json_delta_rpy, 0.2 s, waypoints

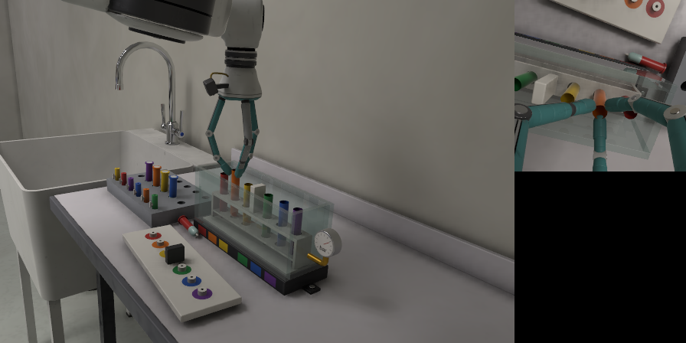R 533 -376 149, 0 0 -100, 50 86 0, 12, tips 0 -13 199, 11 6 199, -10 5 199. Base. Camera -109 -895 411, 77 56 -30, 60 -80 5

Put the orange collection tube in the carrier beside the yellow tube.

{"arm": {"position": {"x": 0.3, "y": -0.1, "z": -15.5}, "rotation": {"roll": 0.0, "pitch": -0.1, "yaw": 0.0}, "grip": 0.00, "thumb": {"thumb_x": 0.0, "thumb_y": 7.0, "thumb_z": -2.2}, "index": {"index_x": -7.4, "index_y": -4.9, "index_z": -2.8}, "middle": {"middle_x": 7.3, "middle_y": -6.4, "middle_z": -3.0}}, "base": {"forward": 0.0, "left": 0.1, "turn_left": 0.0}}
